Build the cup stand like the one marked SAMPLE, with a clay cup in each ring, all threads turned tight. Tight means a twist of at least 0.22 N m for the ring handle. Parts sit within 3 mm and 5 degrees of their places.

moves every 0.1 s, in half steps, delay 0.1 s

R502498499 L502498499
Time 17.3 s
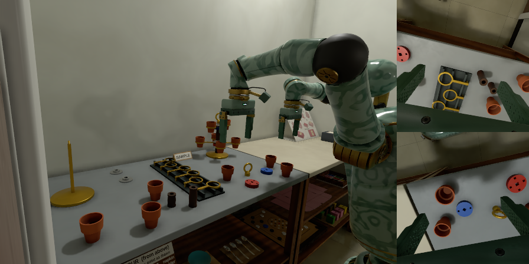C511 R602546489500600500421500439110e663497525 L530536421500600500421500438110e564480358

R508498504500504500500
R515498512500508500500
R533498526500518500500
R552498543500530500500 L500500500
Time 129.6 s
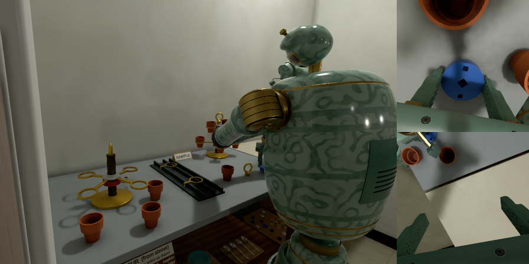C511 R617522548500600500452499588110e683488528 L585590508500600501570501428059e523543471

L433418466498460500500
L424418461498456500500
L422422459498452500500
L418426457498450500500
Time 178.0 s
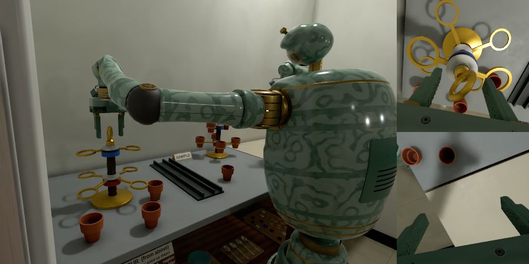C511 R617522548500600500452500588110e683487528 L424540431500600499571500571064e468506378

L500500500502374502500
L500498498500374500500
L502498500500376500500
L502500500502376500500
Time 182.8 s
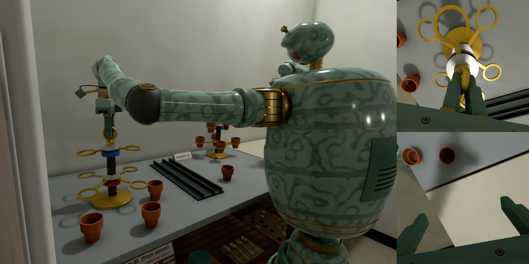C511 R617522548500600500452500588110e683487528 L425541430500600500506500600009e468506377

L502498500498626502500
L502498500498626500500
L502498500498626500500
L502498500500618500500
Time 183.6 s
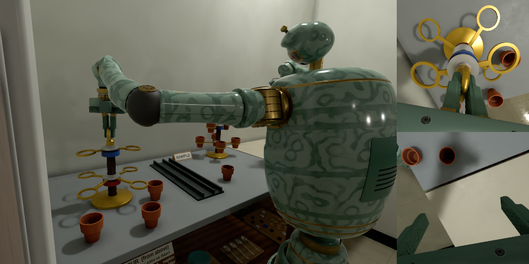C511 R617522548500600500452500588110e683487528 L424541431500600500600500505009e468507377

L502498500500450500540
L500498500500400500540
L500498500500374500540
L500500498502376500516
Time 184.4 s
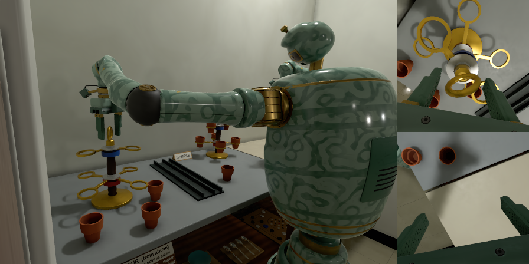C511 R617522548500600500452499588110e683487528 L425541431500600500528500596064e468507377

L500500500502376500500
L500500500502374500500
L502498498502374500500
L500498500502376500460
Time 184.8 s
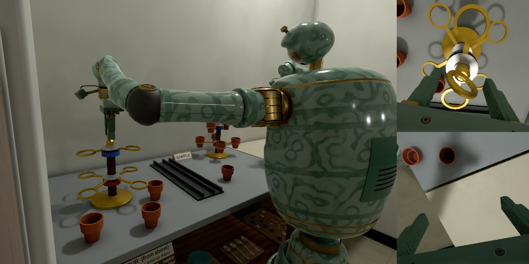C511 R617522548500600500452499588110e683487528 L424541431500600500434500575064e468507377

L500498500502374500460
L500500500500390498460
L502500498500474498475
L502500498500566500500
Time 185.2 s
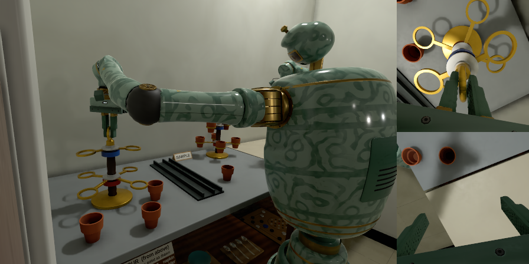C511 R617522548500600500452499588110e683487528 L425541431500600499400500506009e468507377

L500500498500616500500
L500500498498626500500
L500500498498626502500
L500500500498624502500
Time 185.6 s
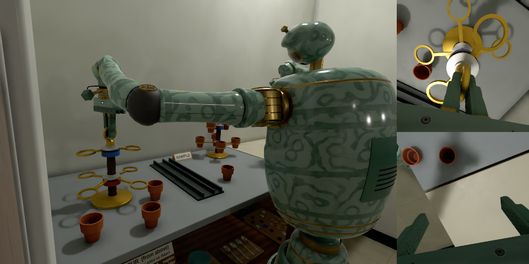C511 R617522548500600500452499588110e683487528 L425541431500600499434501575009e468507377

L500500500498624500500
L500500500498626500500
L500500500500626500500e500498498
L500500500500626500500
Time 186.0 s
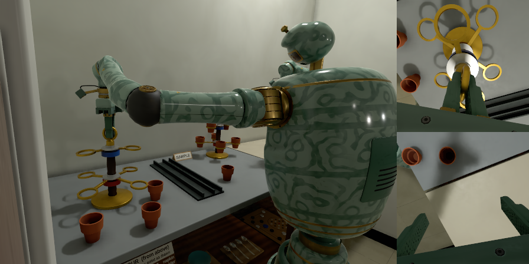C511 R617522548500600500452499588110e683487528 L425541430500600499506501600009e468508378

L500500500500626500500
L500500500498624500500
L500500500498624502500
L500500502498616500500
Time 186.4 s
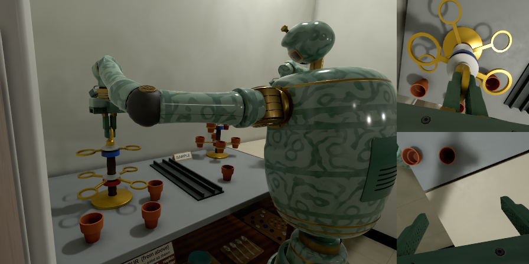C511 R617522548500600500452499588110e683487528 L425541430500600499588500548009e468508377

L500500502500568500500
L500500502500510500540
L500500502500446500540
L500500500500402500540
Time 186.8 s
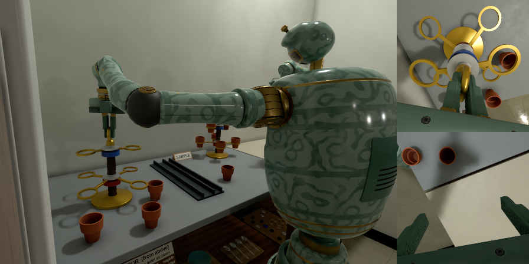C511 R617522548500600500452499588110e683487528 L425541430500600499599500512020e468508378

L500498498502380500516
L502498498502378500500
L502498498502378500500
L500498500500378500500
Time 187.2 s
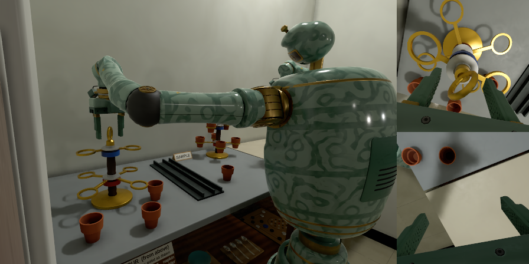C511 R617522548500600500452499588110e683487528 L425541431500600500563500578064e468508378

L500498500500376500500
L500500500502378500500
L500500498502378500500
L502498498500378500500
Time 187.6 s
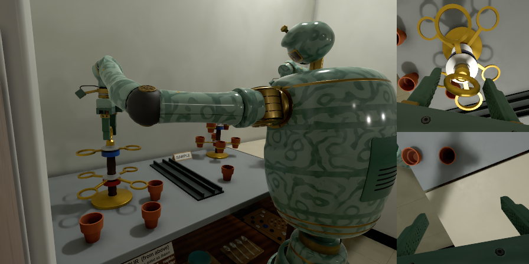C511 R617522548500600500452500588110e683487528 L424541431500600500480500598064e468507377

L502498500500376500500
L500498502502378500460
L500500500502378500460
L500500498502394500460
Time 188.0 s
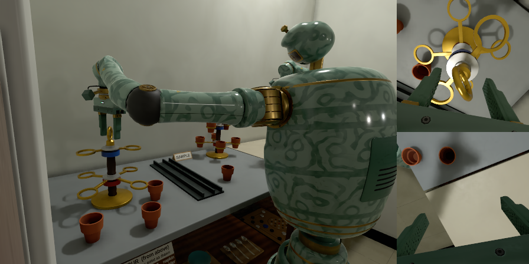C511 R617522548500600500452500588110e683487528 L425541431500600500412500548053e468507377

L502500498500474500475
L502500500498566500500
L502500500498616500500
L500500500498626500500e498498500
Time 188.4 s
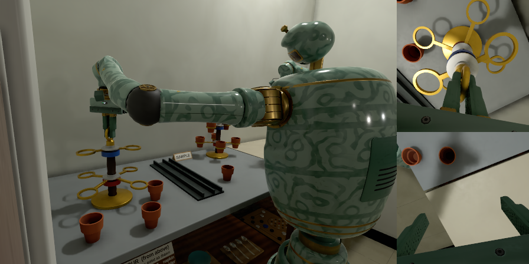C511 R617522548500600500452500588110e683487528 L425541431500600499404500528009e468507377

L500500500498626500500
L500500500498628500500
L500500500498626500500
L500500500498624500500
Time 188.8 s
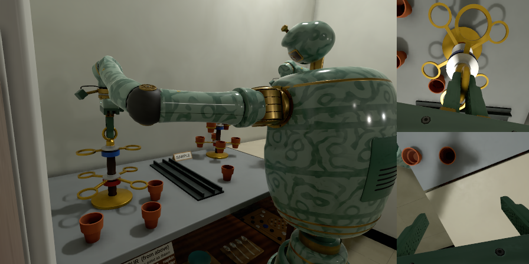C511 R617522548500600500452499588110e683487528 L425541431500600499473501596009e468507377

L500500500498626500500
L500500500500626500500
L500500500500626500500
L500500500500626500500
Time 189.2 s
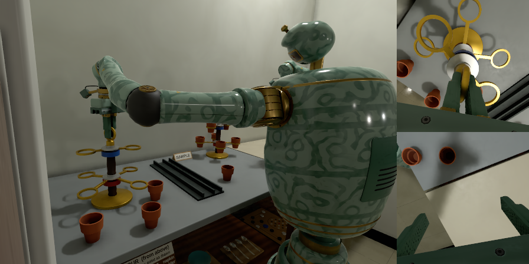C511 R617522548500600500452499588110e683487528 L425541430500600499559501581009e468508377

L500500500498624500500e498496498
L500500500498616500500
L500500500500576500500
hold
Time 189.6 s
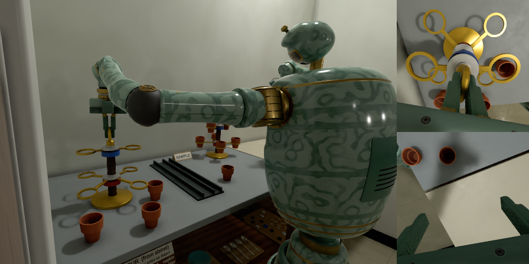C511 R617522548500600500452499588110e683487528 L425541430500600500599500511009e468507377

hold
L500500502500500500500
L500500502500492500540
L500500500500450500540
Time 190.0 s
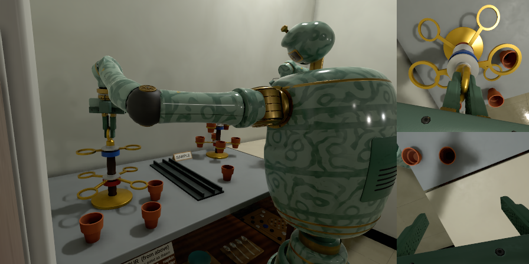C511 R617522548500600500452499588110e683487528 L425541430500600500600500505009e468507377

L500500500500404500540
L500498498500380500520
L502498498502376500500
L502498500502374500500
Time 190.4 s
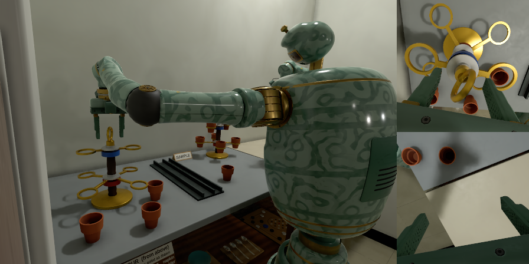C511 R617522548500600500452500588110e683487528 L424541431500600499582500557064e468507378

L500498500500374500500
L500498500500376500500
L500500500502374500500
L502500498502374500500
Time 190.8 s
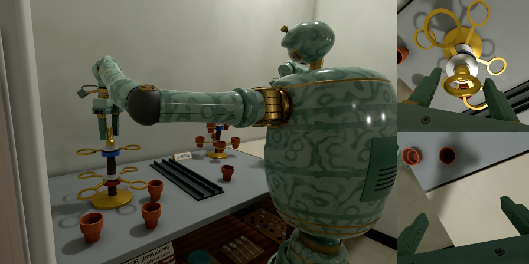C511 R617522548500600500452500588110e683487528 L424541431500600499506501600064e468507378

L502498498502376500500
L500498500500376500500
L500500500500374500460
L500500500502374500460
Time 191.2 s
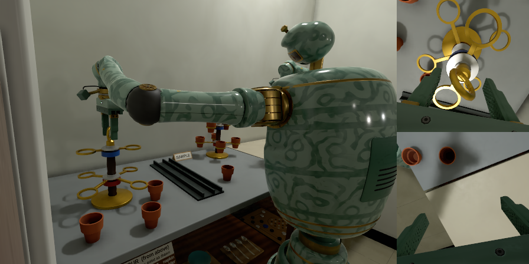C511 R617522548500600500452499588110e683487528 L424541430500600500426500568064e468507377

L502498498502390500460
L502498498500472500474
L500500500498566500500
L500500500498616500500
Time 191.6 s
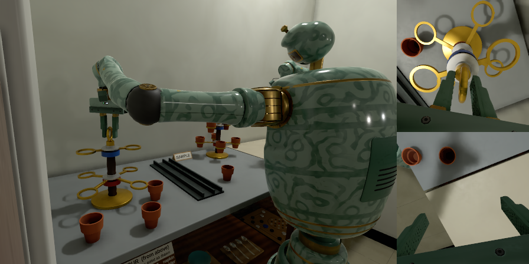C511 R617522548500600500452499588110e683487528 L425541430499600499402500518024e468507377

L500500500500624500500
L500500498500624500500
L500500498498626500500
L500500500498626500500
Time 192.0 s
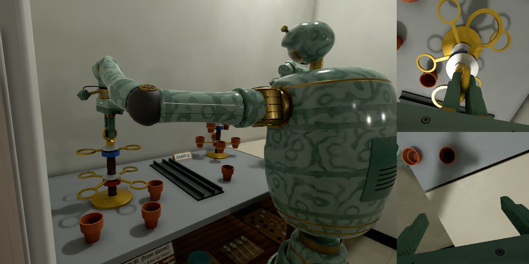C511 R617522548500600500452499588110e683487528 L425541431500600500442500582009e468507377

L500500500498626500500
L500500500498626500500e500498496
L500500500500624500500
L500500500500626500500
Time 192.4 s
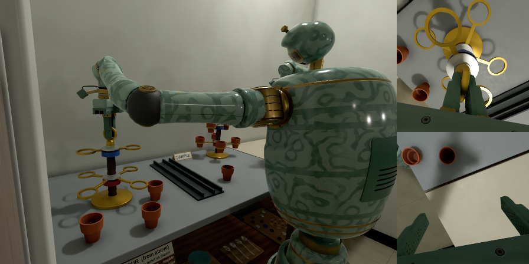C511 R617522548500600500452499588110e683487528 L425541430500600499528501596009e468507377

L500500500498626500500
L500500500498626502500
L500500500500616500500
L500500500500570500500
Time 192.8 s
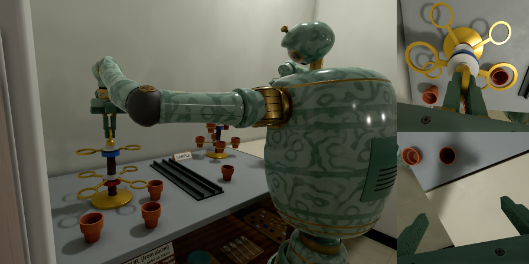C511 R617522548500600500452499588110e683487528 L425541430500600499596501528009e468508377

L500500500500510500540
L500500500500446500540
L500500500500402500540
L500498500502382500516
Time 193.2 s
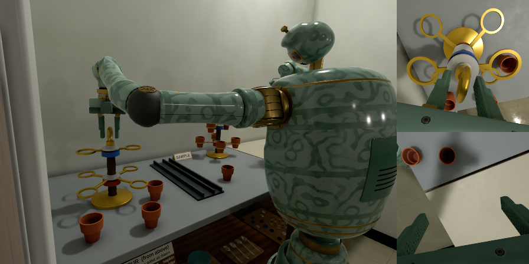C511 R617522548500600500452499588110e683487528 L424541431500600499597500524048e468508377

L502498500502376500500
L502498498502376500500
L500500498500378500500
L500500498500378500500
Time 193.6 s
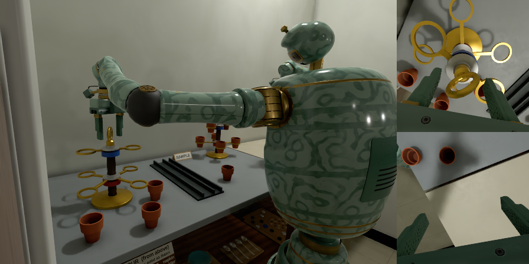C511 R617522548500600500452499588110e683487528 L425541431500600500545500589064e468507377

L500498500502378500500
L502498500502376500500
L502500500502376500500
L500500500500378500500
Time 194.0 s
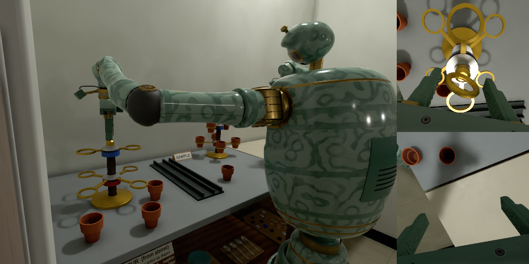C511 R617522548500600500452499588110e683487528 L424541430500600500459500591064e468507377

L500498500502378498460
L502498500502378498460
L502498498502392500460
L500498500500468500471
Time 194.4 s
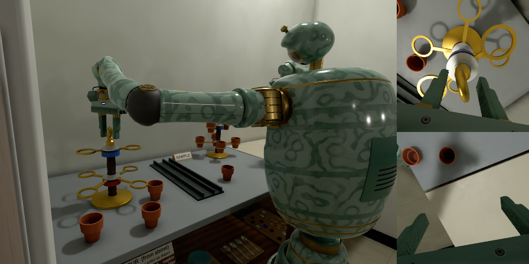C511 R617522548500600500452500588110e683487528 L425541431500600500402500518020e468507377

L500500500498552500500
L500500500498600500500
L500500500498608500500
L500500500500608500500
